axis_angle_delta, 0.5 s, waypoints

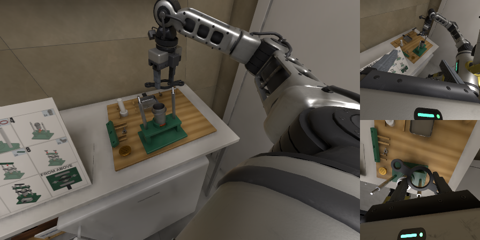R 487 -323 236, 15 3 -99, 18 -98 -1, 65. L 357 214 558, 25 -83 -49, -96 -29 0, 110. Base. Head -42 43. Camera 102 -55 470, 54 -49 -68, -67 -74 0

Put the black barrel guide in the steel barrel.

right position: -4.3 6.4 3.8; rotation: 0.00 0.00 1.00 22.3; gripper: 5.5
left position: 0.0 0.0 0.0
base: 0.0 0.0 0.0
